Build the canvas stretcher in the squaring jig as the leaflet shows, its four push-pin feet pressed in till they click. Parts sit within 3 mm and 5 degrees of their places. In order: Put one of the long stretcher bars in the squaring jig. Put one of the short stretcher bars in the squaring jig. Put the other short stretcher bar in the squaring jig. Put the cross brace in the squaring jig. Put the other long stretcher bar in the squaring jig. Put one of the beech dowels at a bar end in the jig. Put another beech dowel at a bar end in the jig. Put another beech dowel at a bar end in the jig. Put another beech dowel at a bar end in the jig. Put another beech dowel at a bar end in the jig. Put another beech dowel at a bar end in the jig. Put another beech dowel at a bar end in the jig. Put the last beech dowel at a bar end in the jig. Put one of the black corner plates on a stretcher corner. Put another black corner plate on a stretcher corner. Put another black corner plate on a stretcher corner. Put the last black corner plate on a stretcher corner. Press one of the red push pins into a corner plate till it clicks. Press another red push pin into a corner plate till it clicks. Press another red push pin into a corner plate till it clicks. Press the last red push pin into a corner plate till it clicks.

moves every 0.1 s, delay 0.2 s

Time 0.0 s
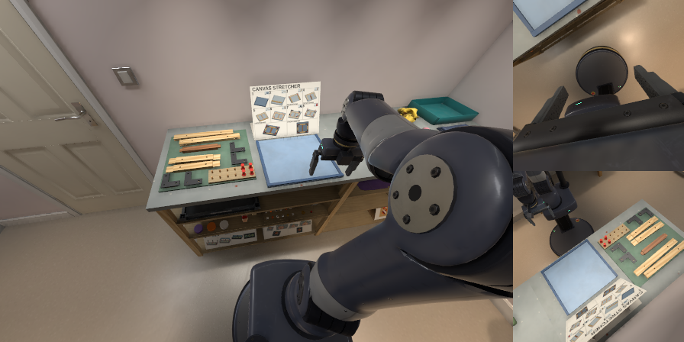C549 R561610339500600499600500497110e539525262

hold
B503502502
B512507508
B525515515
B536522522
B544527527
R499500501 B549530530
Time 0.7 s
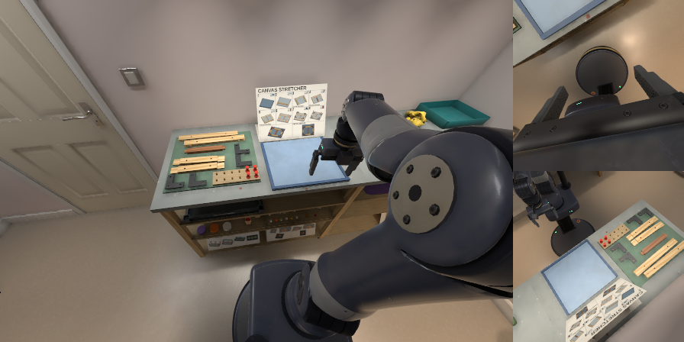C549 R561610339500600500600500497110e540526261

B551531531
B549530531
B546528529
B539524524
B529518517
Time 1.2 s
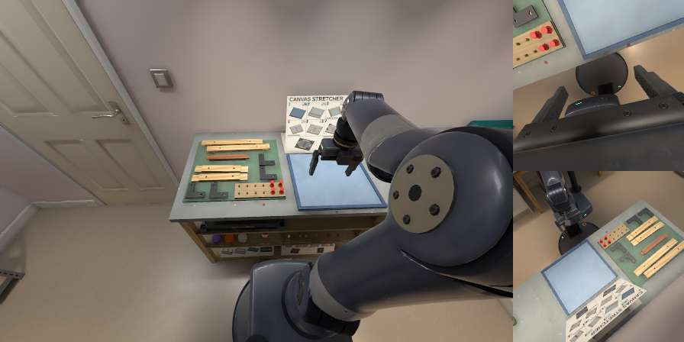C549 R561610339500600499600500497110e540525262

B517510511
hold
hold
hold
hold
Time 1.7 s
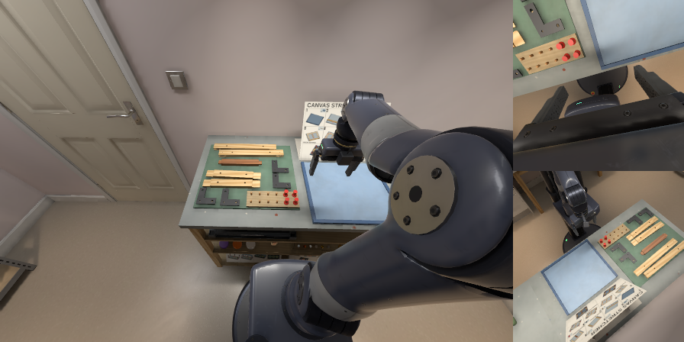C549 R561610339500600499600500497110e539525262

hold
hold
R493501509500495500486
R484503519501490500474
R475509530501484500500
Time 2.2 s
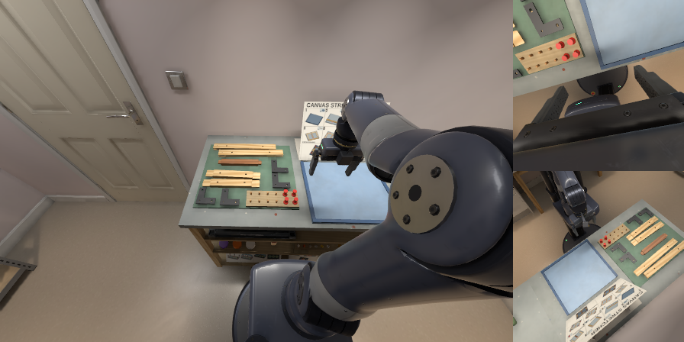C549 R561610340500600499600500498110e539525262

R469514537501480500476
R466518542502478500500
R466519542502478500486
R465520542502477500500
R465520543502477500491
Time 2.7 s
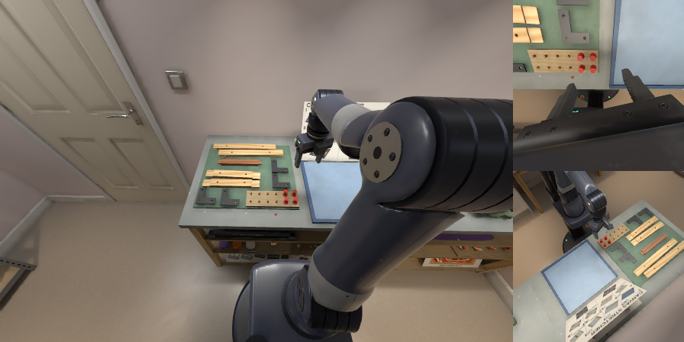C549 R545616358501600502595499531070e540527276

R466520542502478500500
R466520541502478500491
R466520542503477500500
R466520542503477499491
R466520541502478499500
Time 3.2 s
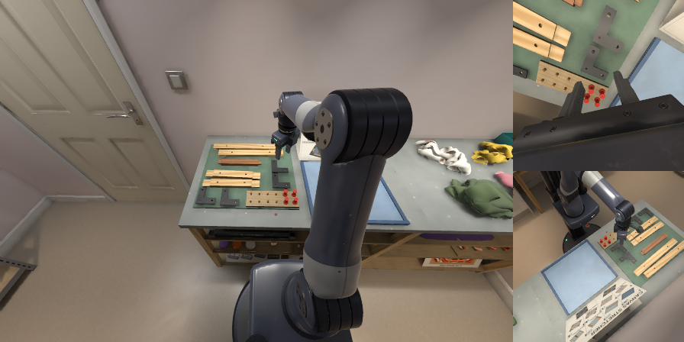C549 R527627381500600504573497568049e535535299

R466520542502478499491
R467520542502478499500
R467520542503477499492
R466522542503477499500
R468523540502479499492
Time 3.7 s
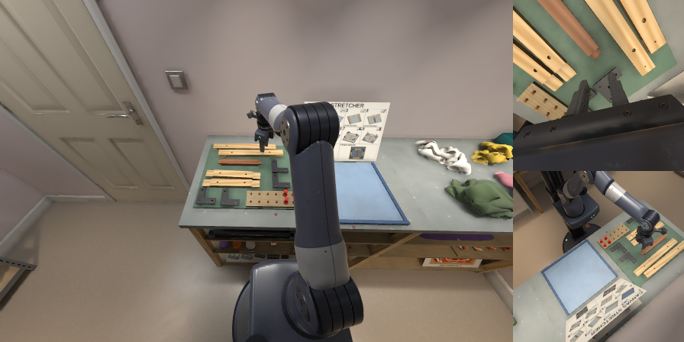C549 R508639405500600507539494592027e525551320

R471527538502480499500
R475529534503483499500
R483527524502488499500
R492521513501494499500
R498511505501498500500
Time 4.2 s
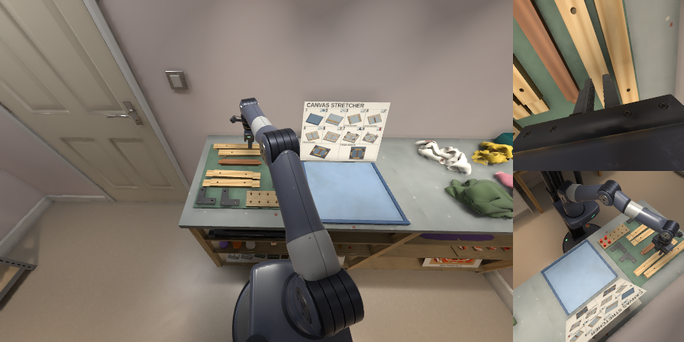C549 R492653425500600510504490599016e515579337

R500503501
hold
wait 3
R502498499
hold
hold
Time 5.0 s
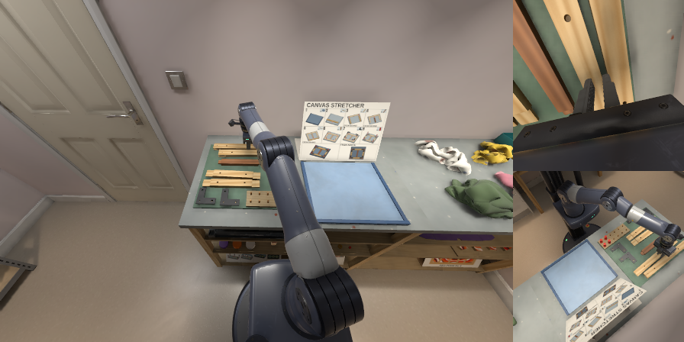C549 R491658427500599510500490599016e514588340

hold
R501506500500499500500
R501513501
R501515501
R501511500
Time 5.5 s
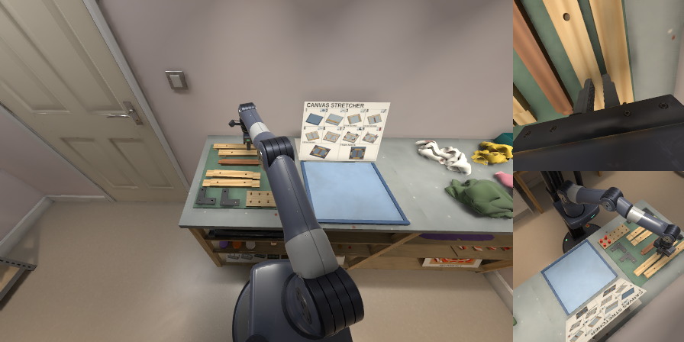C549 R491660428500599510500490599016e514589341

R501506496
R501502494
R501503492
R501502493
R500497494
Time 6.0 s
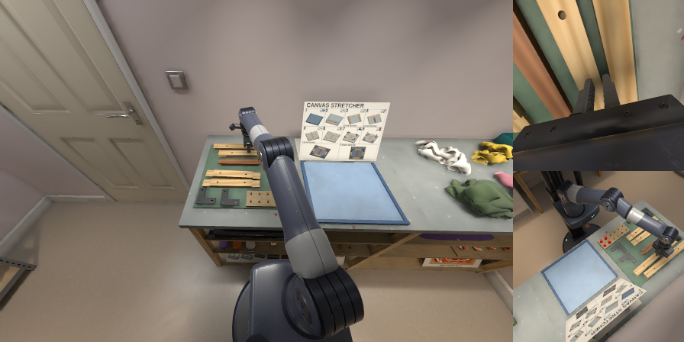C549 R491663427500599510500490599015e514589341

R500490494
R502477484
R503467472500500500509
R504466461499500500500
R505472456497500500515
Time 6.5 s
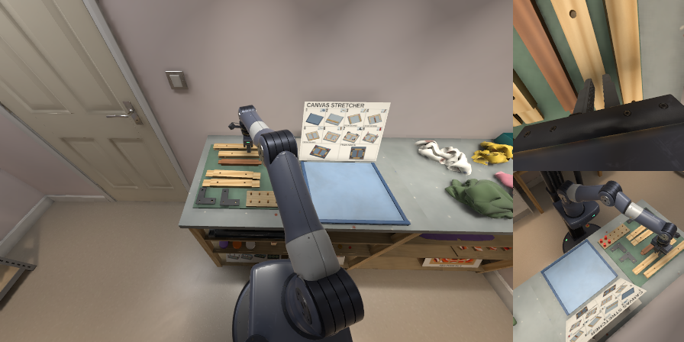C549 R491657421500599510500490599017e514581337

R507474454496500500500
R508478459496500500511
R509494491496500500500
R508514526496500500507
R507525543496500500500
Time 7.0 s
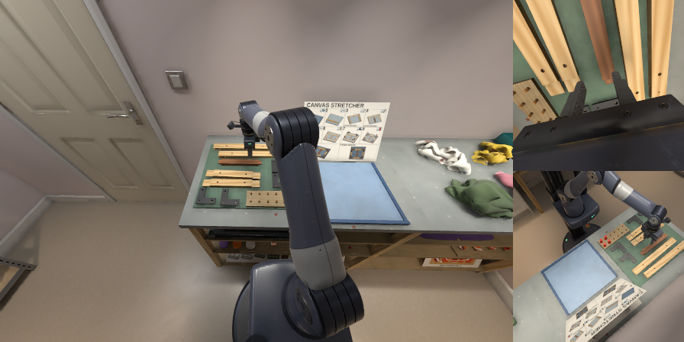C549 R494644402500600505499495600045e518556324

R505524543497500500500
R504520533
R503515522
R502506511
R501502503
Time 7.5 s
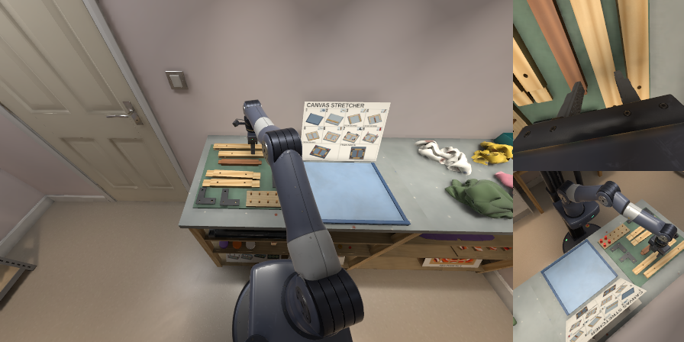C549 R497655419500600500500500600051e517579338

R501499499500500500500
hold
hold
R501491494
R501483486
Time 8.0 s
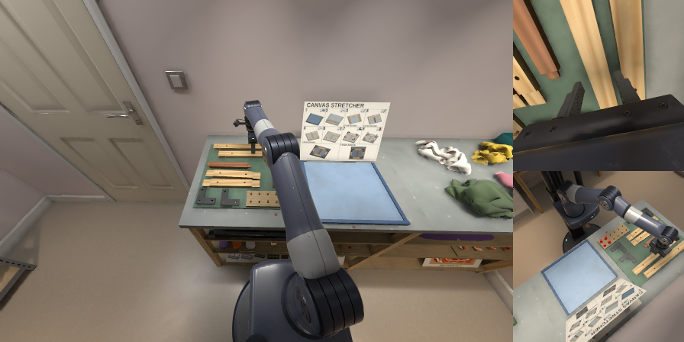C549 R497656421500600500500500600051e517585340

R500477473
R500477462
R501474456
R501475460
R501485485
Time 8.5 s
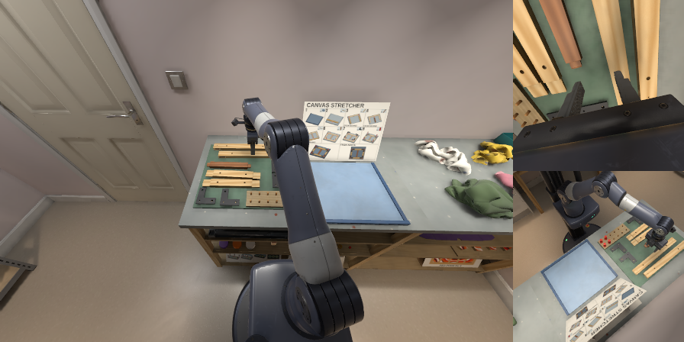C549 R497645406500600500499500600051e518562328

R501496511499501500500
R502507532
R501514541
R501522538
R501526530
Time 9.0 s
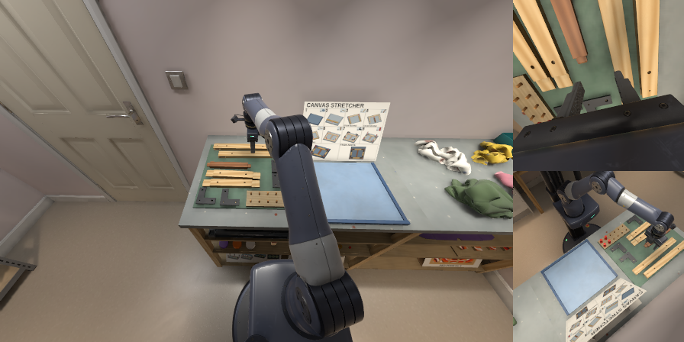C549 R497644413500600499500501600051e518570333

R501524516
R501521505
R501512500
hold
hold
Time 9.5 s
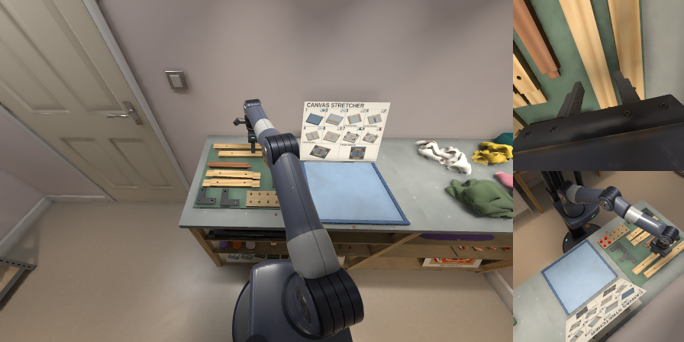C549 R497656422500600499501501600051e517585340

hold
R505508499
R509517498
R508520498
R504517499
R502511499
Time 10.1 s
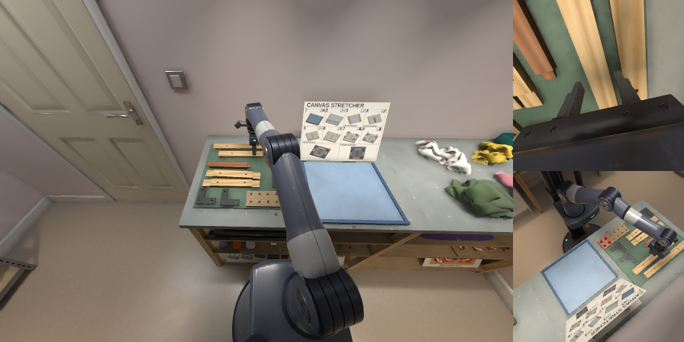C549 R499660422500600500500500600051e518586341

R502505499
hold
hold
R500499499501500500460
R500499499501500500460
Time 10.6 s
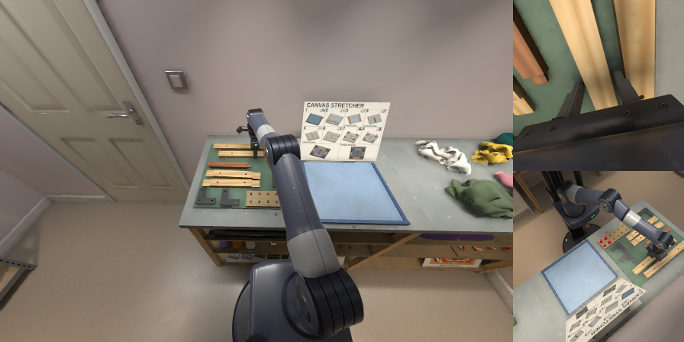C549 R500666421500600500500500600051e518587341

R501498499500500500460
R501499499500500500460
R501497499
R501487499
R502474498
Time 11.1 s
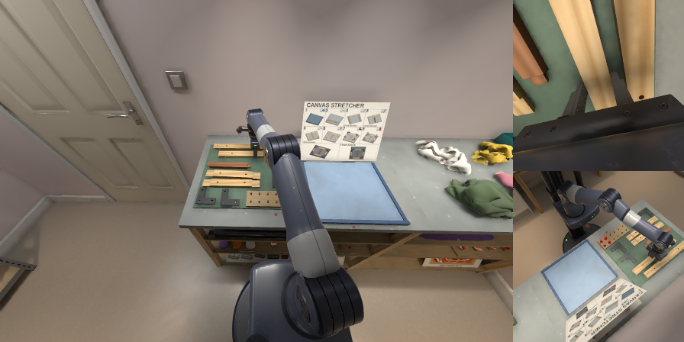C549 R500666421500600500500500600039e518587341

R509465492
R519463485
R531470477
R539480471
R542489468
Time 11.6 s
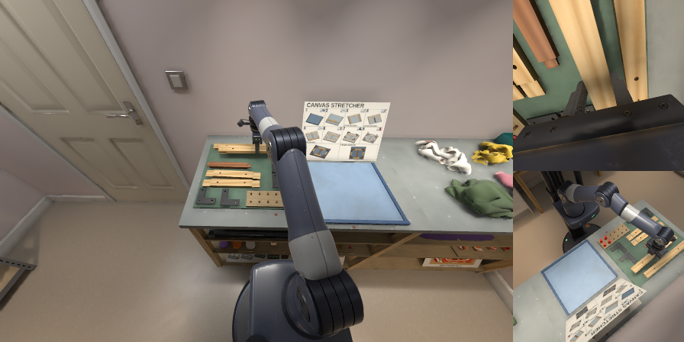C549 R505651417500600501500499600039e523571335

R543494468
R543497467
R543499467
R543499467
R544499467
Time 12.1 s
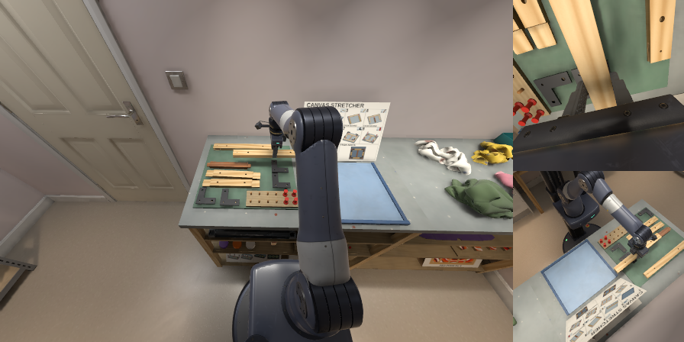C549 R525647402500600501500499600039e532555324

R544499467500501500500
R543500468
R543500467
R542499467
R544499467
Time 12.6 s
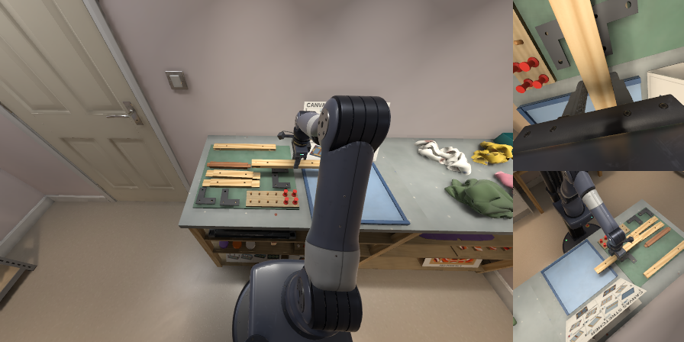C549 R549648384500600501501499600039e543544313

R543500468
R543500468
R543500468
R543499467
R543500467
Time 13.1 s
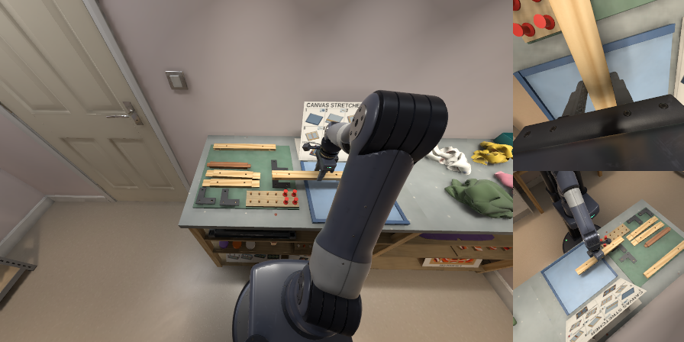C549 R574648365499600501501499600039e553538301

R543500467
R543501467
R543504468
R542508468
R539515470
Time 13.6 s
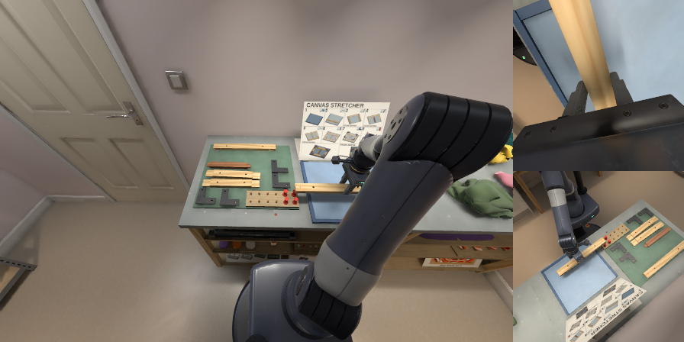C549 R594649349499600501501499600039e560536294

R535521473500501499500
R524524482
R511522492
R503513498
R500504499
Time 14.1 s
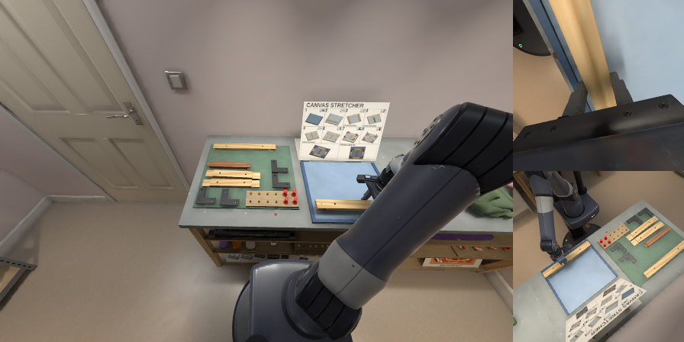C549 R613658335499600501502499600039e571539292

hold
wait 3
R499500500
R498500501
hold
hold
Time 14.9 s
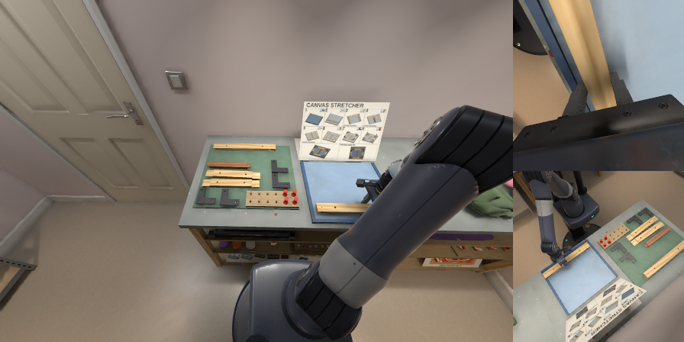C549 R614661334500600501502499600039e573541294

R500499499
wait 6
R499500491500500499500
R498500484500500498500
R498502488
R498505495
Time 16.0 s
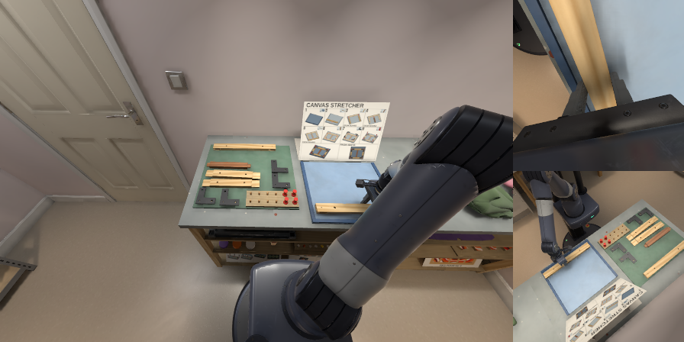C549 R614662333501600500502500600039e573540293

R498505498499500500500
R497502500
R497501500
R499502500500500501500
R500503499500500502500
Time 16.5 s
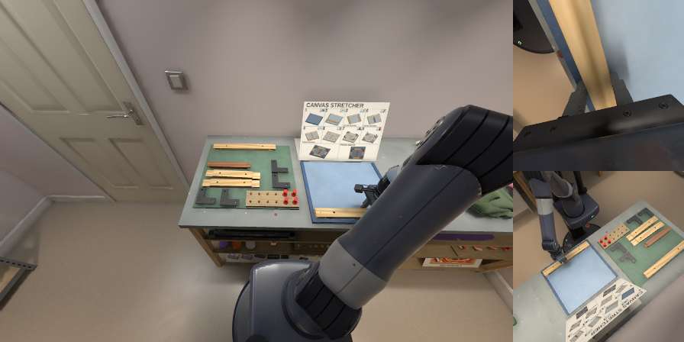C549 R612664330502600500502500600039e573540293

R500503499
R500501498
R500500497500500500500
R500499497
R500499497
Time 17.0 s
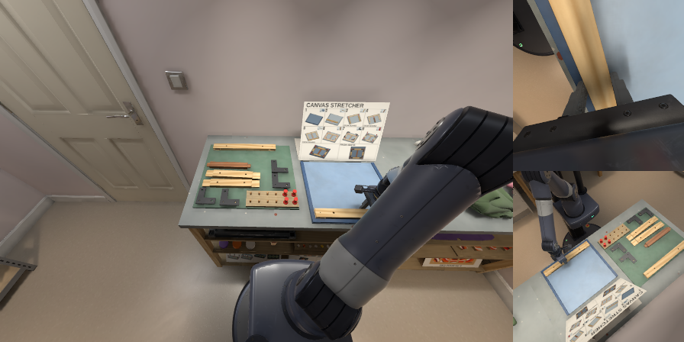C549 R612665330500600500502500600039e574541293

hold
hold
R500500499500500500511
hold
hold
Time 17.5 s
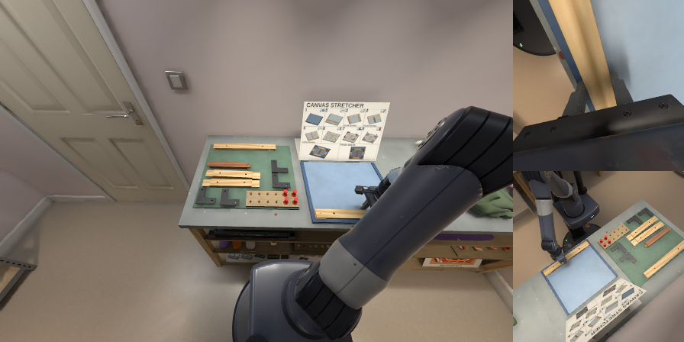C549 R612665329500600500502500600039e574540293

R500499499
R500494499
R500484499
R493474503
R479469508500500500497
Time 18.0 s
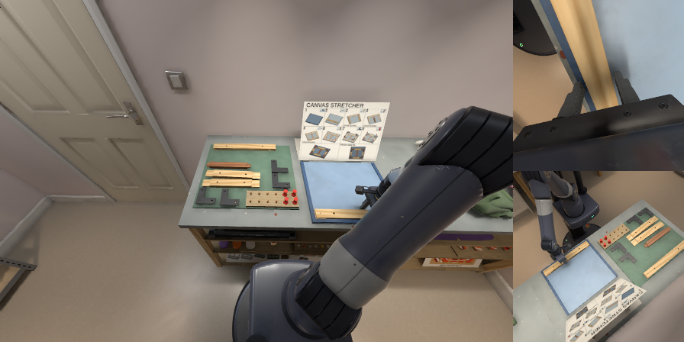C549 R612664328500600500502500600050e574540292

R465472513
R456481517
R451490519
R449495519500501501500
R448498520
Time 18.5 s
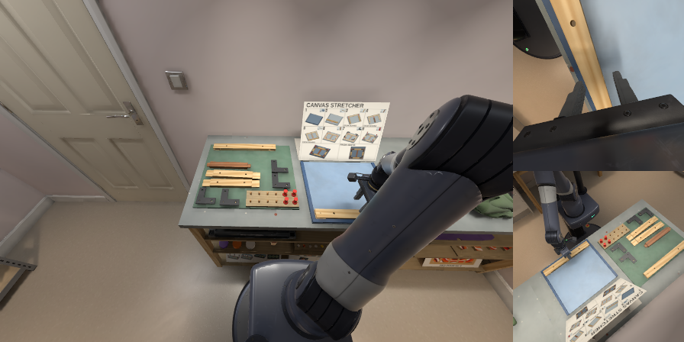C549 R599651334501600500502500600047e561533287

R448499520
R449499520
R449499520
R449499520500501501500
R449500520
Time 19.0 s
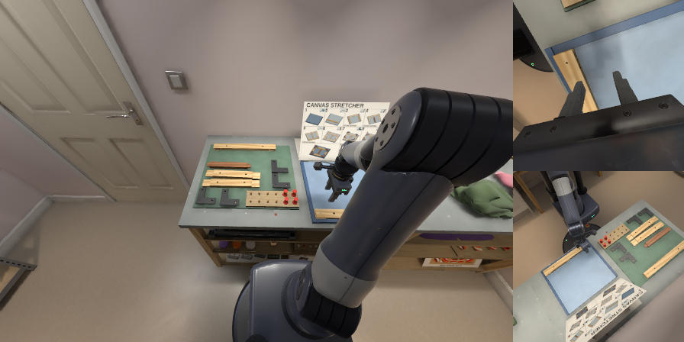C549 R570649346501600500503500600047e548532290

R448500520
R448499520
R450499520
R449500520
R449500520500501501500
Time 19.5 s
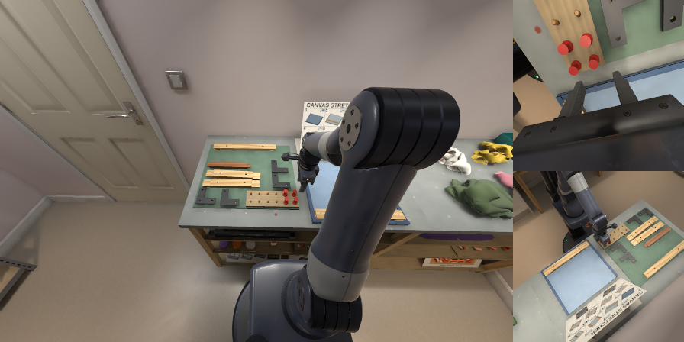C549 R542649357501600500504500600047e538534296

R449499520
R450499520
R449499520
R450499520
R450499519
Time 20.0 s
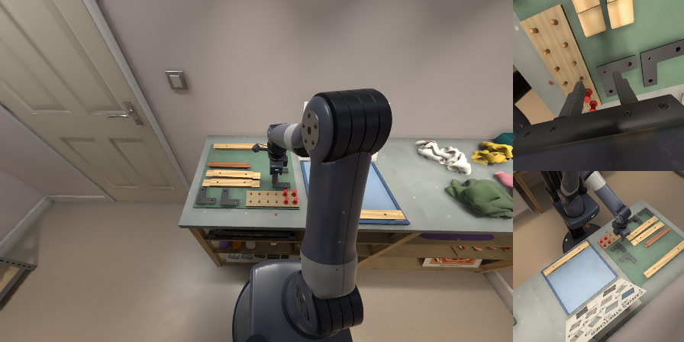C549 R517648367501600500505500600047e529538302

R451500519500501501500
R450502519
R451505519
R452510518
R461515515
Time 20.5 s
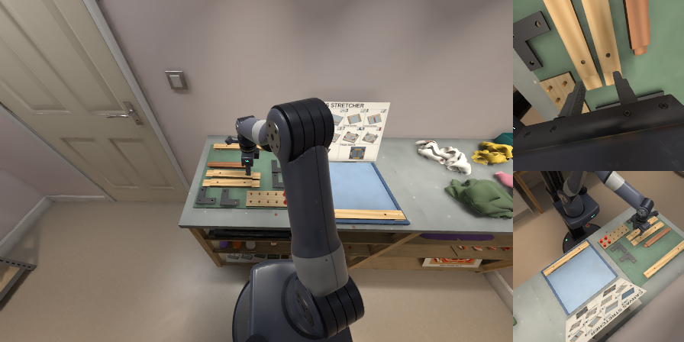C549 R487649380500600499506501600047e514549314

R475518510
R489514504
R497506501
hold
hold
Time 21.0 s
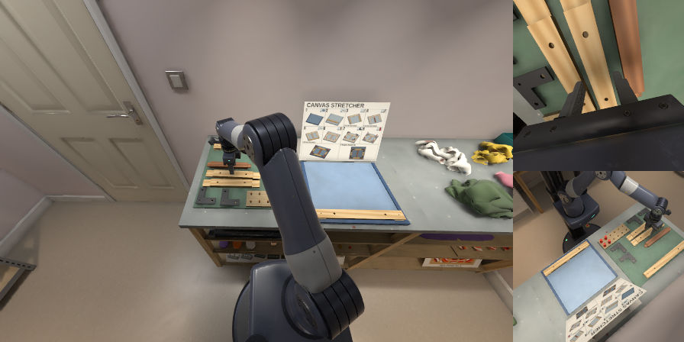C549 R472656386500600499506501600047e506558319

hold
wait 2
R502499498
hold
R502499498
hold
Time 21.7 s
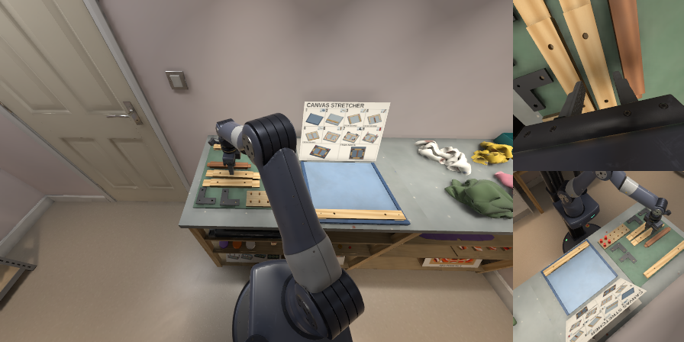C549 R472657386500600500506500600047e506558319

hold
R501508500500501500500
R500517501
R500520500
R500517500
R501511499
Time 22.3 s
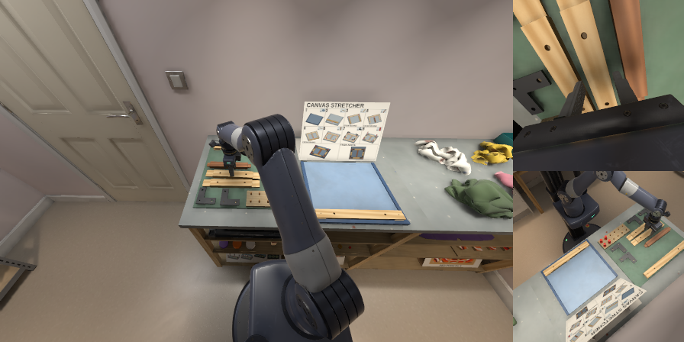C549 R472661386500600499507501600047e505560321

R501504499
R501501499
hold
hold
R501499499500500500460
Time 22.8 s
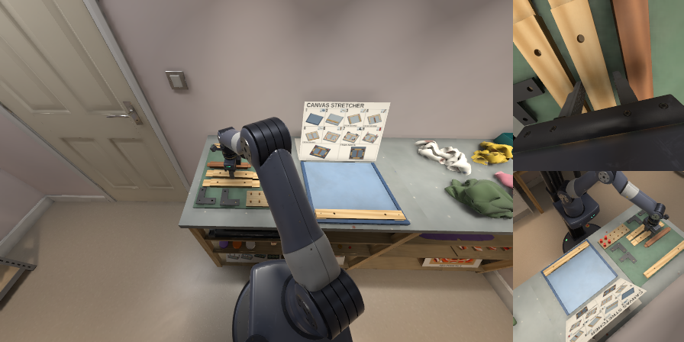C549 R472666386500600500507500600047e504562322

R501499499500500500460
R501499499501500500460
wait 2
R501499499500500500460
R501497499
R501487499
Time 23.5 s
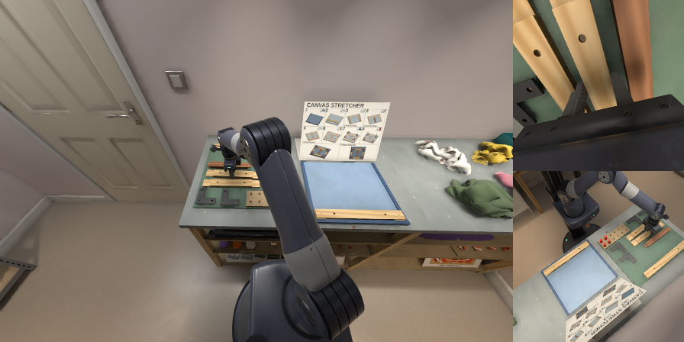C549 R472666386500600500507500600039e504562322

R503474499500501500500
R511464497500503500500
R522461494500505500500
R535468491500508501500
R544477490500511500500
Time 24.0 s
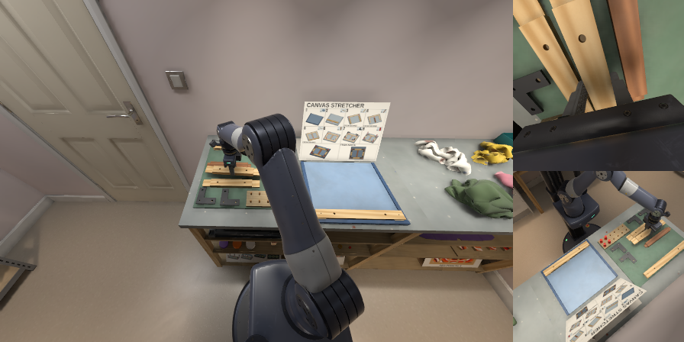C549 R474657386500600500509500600039e507557319

R550484489499513500500
R552489488499513500500
R552493488500512500500
R553494489500513499500
R554495489500513499500
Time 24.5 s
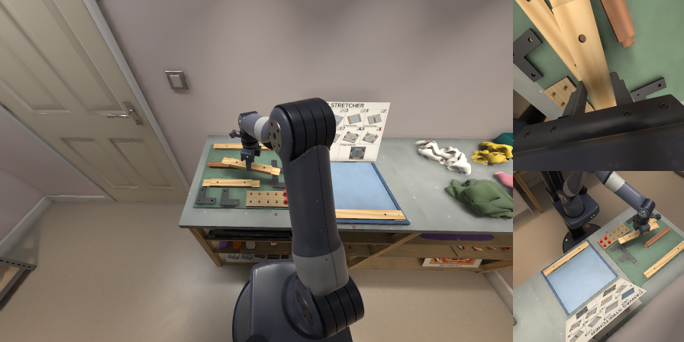C549 R497646380499600500529500596039e520545311

R553496489500513500500
R553496489500513500500
R553496490500513499500
R553497491500513499500
R552498492500513500500
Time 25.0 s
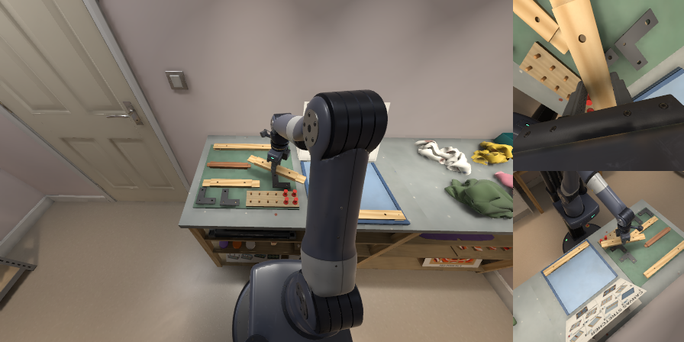C549 R525643374499600500551500586039e533538304

R554498492500513500500
R553499493500513499500
R553499494500513499500
R553500495500513500500
R554500495500514500500
